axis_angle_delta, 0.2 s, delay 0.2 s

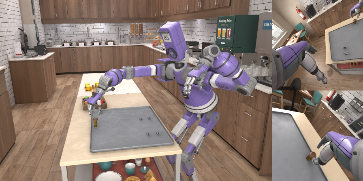R 748 -100 91, 1 0 -100, 99 15 1, 27, tips 15 18 124, 15 76 125, 6 43 74, -10 40 66. L 388 392 300, 0 0 -100, -100 0 0, 96, tips 15 12 123, 21 -106 124, 4 -106 125, -13 -107 122. Base. Camera 1301 1219 632, -53 -80 -27, -83 56 -2

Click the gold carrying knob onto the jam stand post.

right position: -0.1 -0.1 -1.9; rotation: -0.01 1.00 0.00 0.5; gripper: 2.6; thumb: 0.0 0.0 0.0; index: 0.0 -0.1 0.0; middle: 0.0 0.0 0.0; ring: 0.0 0.0 0.0
left position: 0.0 0.0 0.0
